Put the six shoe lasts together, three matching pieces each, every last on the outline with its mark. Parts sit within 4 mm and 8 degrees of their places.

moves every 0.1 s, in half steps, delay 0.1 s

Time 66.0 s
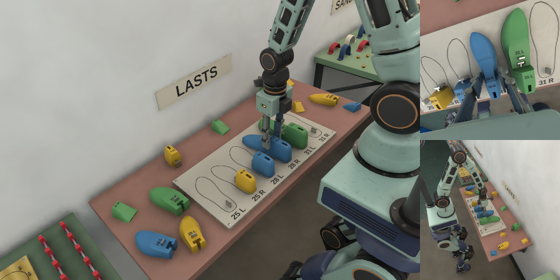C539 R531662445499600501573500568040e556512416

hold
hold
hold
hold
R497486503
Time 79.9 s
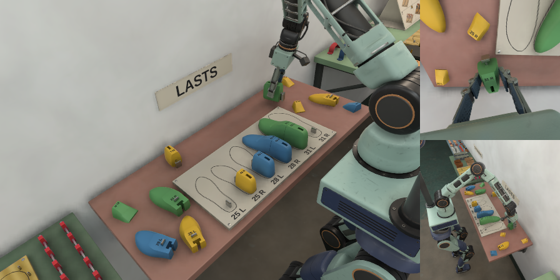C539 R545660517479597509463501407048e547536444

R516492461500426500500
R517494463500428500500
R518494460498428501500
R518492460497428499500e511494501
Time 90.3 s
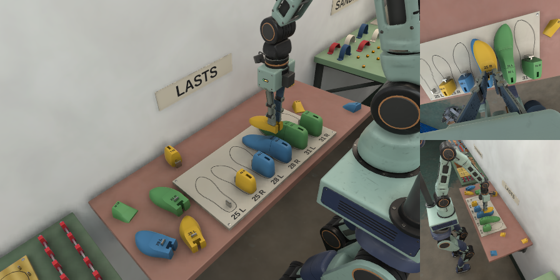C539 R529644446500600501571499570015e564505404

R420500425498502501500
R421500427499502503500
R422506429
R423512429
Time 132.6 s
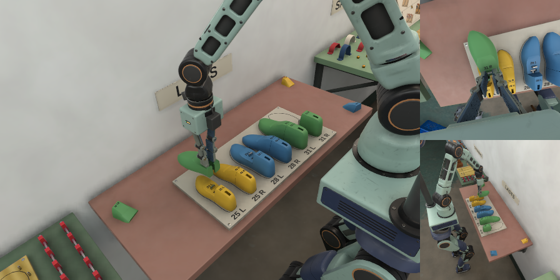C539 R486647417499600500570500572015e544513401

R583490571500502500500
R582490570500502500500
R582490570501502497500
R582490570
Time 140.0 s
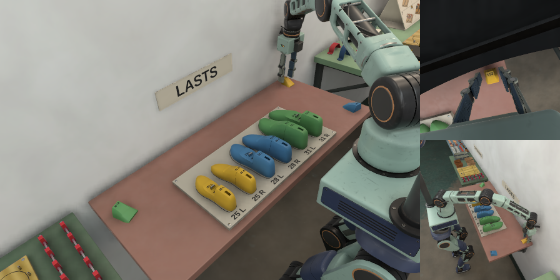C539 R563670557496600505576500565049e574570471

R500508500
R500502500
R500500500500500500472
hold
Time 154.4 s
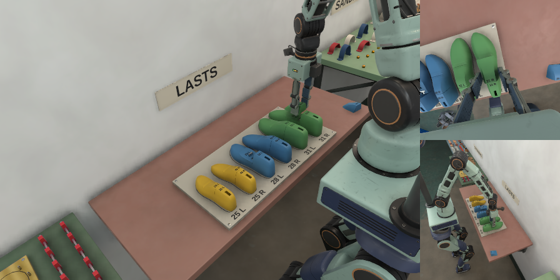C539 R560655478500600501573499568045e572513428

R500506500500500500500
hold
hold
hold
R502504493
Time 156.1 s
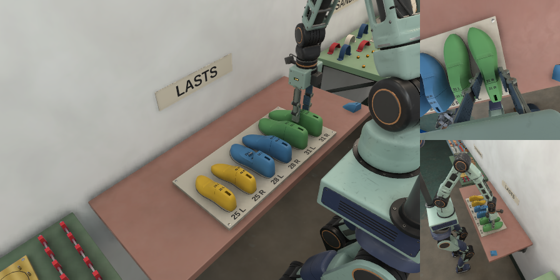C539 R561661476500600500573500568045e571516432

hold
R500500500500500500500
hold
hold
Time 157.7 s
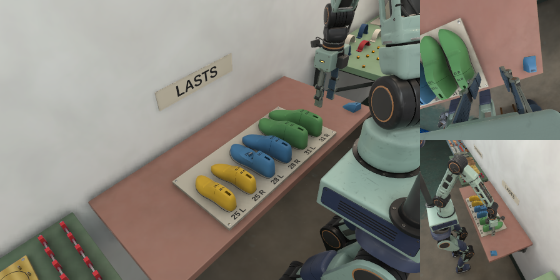C539 R587654487500600500578500562055e585515434

R591524533500510500500
R589524534502510499500
R585524533501510497500
R568522526
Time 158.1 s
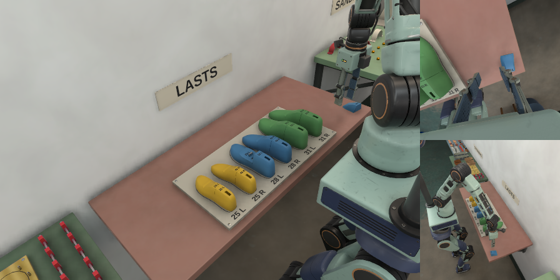C539 R608659494500600500583500556055e594522442

R546518516502502499500
R527514510
R513512506
hold
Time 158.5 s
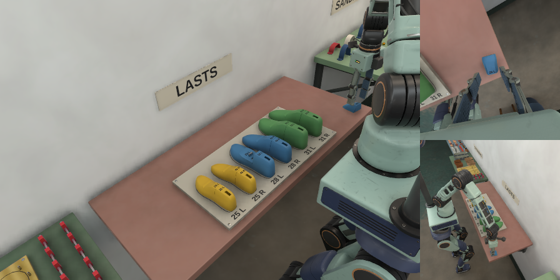C539 R617663498500600500584500554055e598525446

hold
hold
R500516500
R503534501
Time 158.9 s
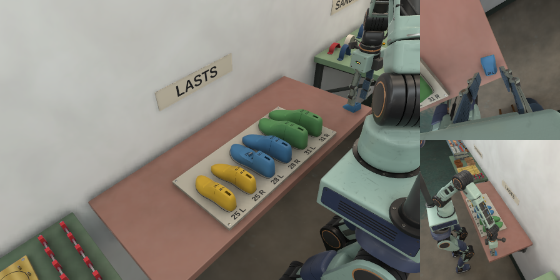C539 R617664498500600501584499554055e598526446

R503540501
R500534500
R498520501
R500510500
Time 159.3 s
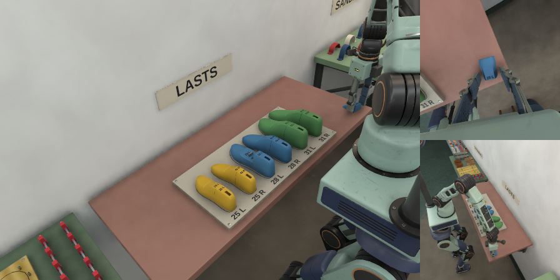C539 R617672498500600500584500554055e599530450

R500502500
hold
R500498500500500500472
R500500500
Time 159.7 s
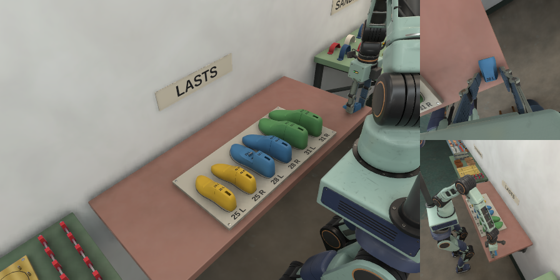C539 R617672498500600500584499554054e599530450

hold
hold
hold
hold
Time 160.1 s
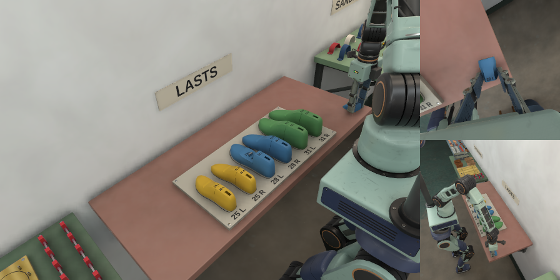C539 R617672498500600500584499554041e599530450

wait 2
R500492500
R499480498
R495460497
R489442493
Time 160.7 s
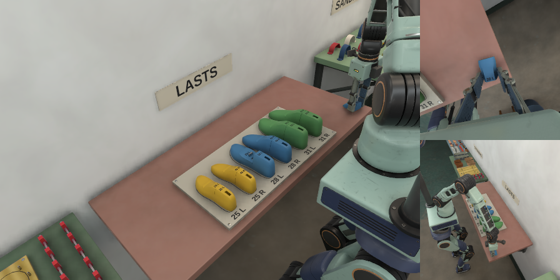C539 R617669498500600500584499554040e598527448

R470434480
R451434468
R430446456499498498500
R420464449497496499500
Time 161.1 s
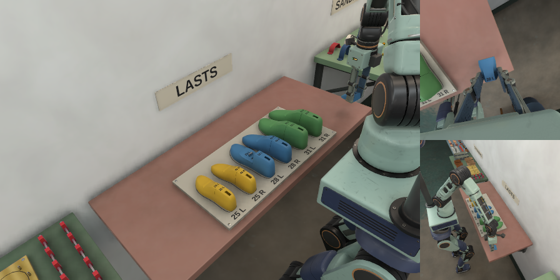C539 R609655493501600501584499554040e591517436

R412478445498496501500
R414488444498496501500
R411494443498494501500
R412496445499494503500
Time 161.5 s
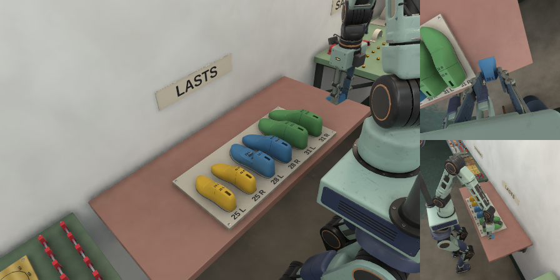C539 R590651480502600501582498557040e583510426

R411496443499494503500
R411494441
R412494445500496500500
R411494443498494501500
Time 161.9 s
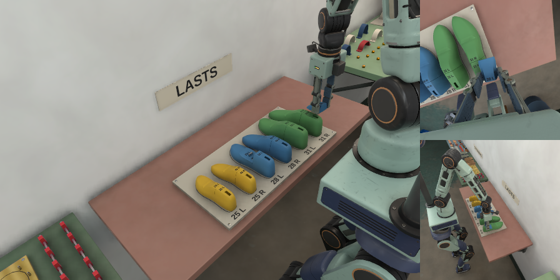C539 R570650468501600501580499560040e576507417

R411496443499494503500
R411496443499494503500
R409494442498494501500
R411494443498494501500
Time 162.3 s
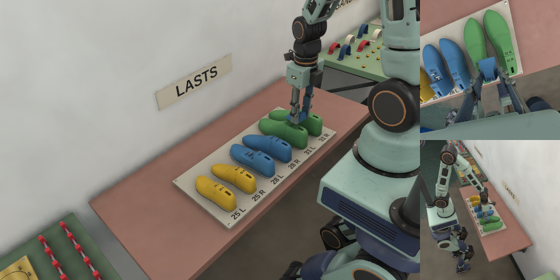C539 R550649455501600501577499564040e571506410

R412496445499494503500
R412498445
R414504444501496502500
R414510444
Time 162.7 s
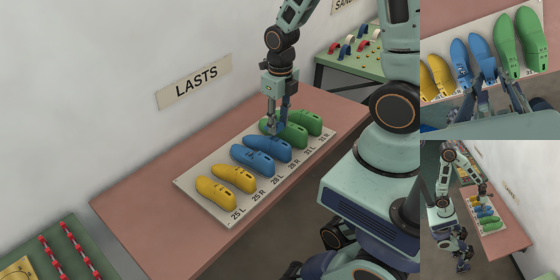C539 R531648442501600500575499567040e564506406

R425518453498498501500
R444526464498498501500
R463530479
R482528489
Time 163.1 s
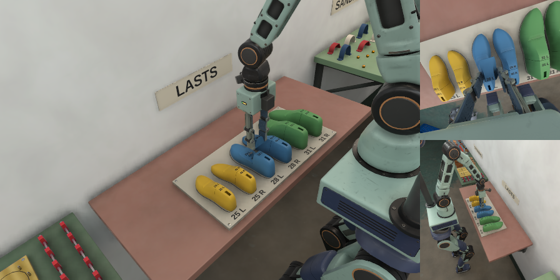C539 R517652433501600500573499568040e557508406

R492520496
R499510498
R500504500
hold
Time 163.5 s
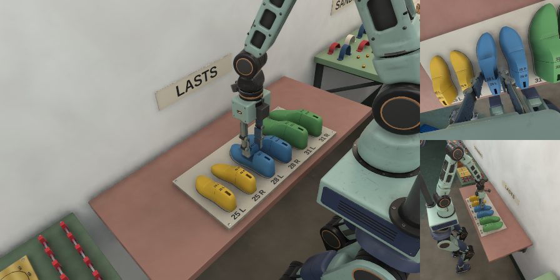C539 R515656432500600500573500568040e552511408

hold
hold
R507508496
R511514494501502502500
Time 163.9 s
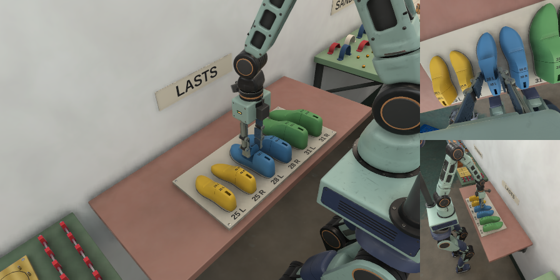C539 R515657432500600500573500568040e552511408

R509516495
R504514499
R498514501
R500514500
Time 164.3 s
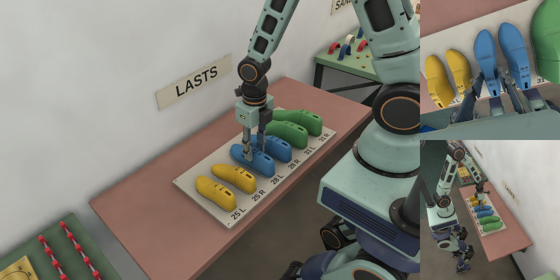C539 R516660431499600501574500567040e550512410

R500518500
R500520500
R500514500
hold
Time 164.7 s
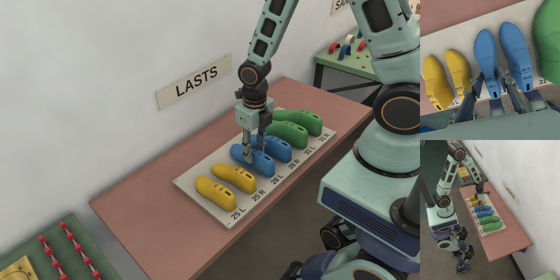C539 R516662431499600501574500567040e549513410

hold
R500508500
R500502500497500499513
hold
hold
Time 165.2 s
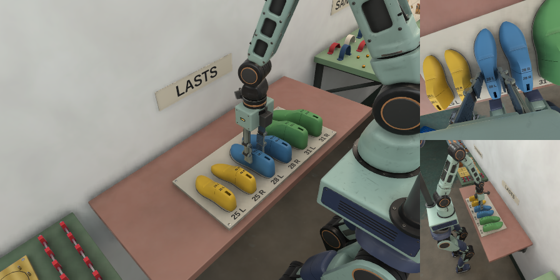C539 R516662431499600501574500567041e549513410

hold
hold
hold
R503486497
R506468494
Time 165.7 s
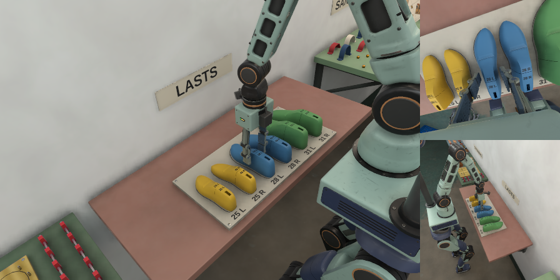C539 R516662431500600500574500567054e550512410

R513442487
R518422484
R517418482
R516426484499500498500
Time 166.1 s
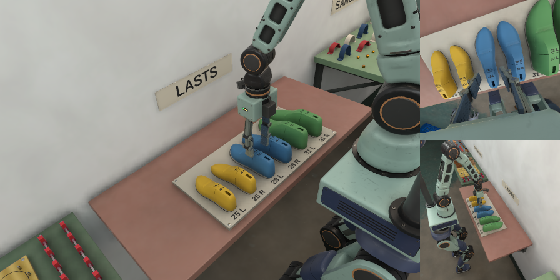C539 R518650428499600500574500567054e560506403

R511448488
R508472491
R503488497
hold
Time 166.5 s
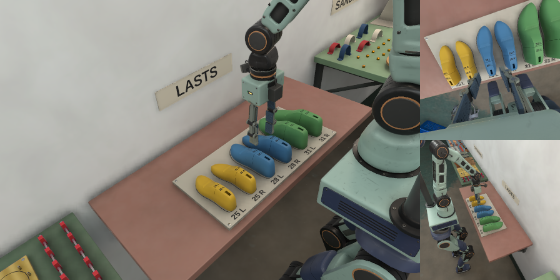C539 R521638425499600500574500567054e572502394

hold
hold
hold
hold
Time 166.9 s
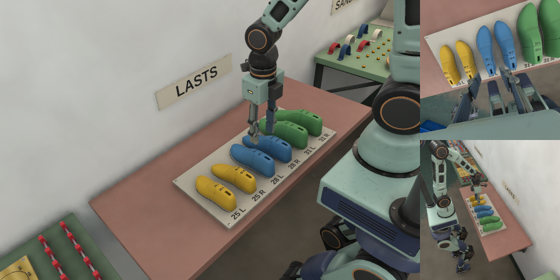C539 R521637425500600500574500567054e571502395

hold
hold
hold
hold
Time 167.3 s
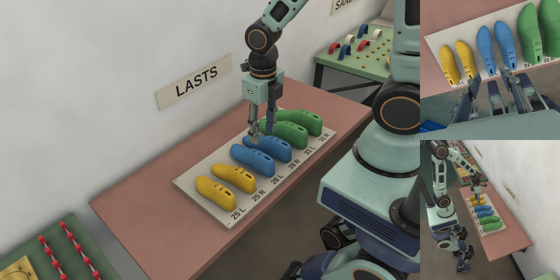C539 R521637426500600500574500567054e571502395

hold
hold
hold
hold
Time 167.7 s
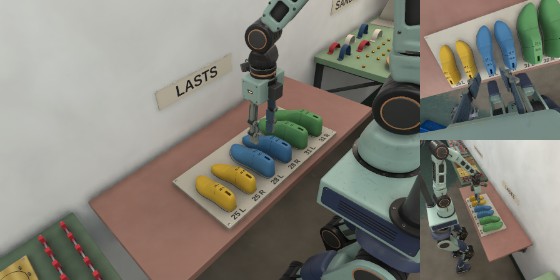C539 R521637426500600500574500567054e571502395

done
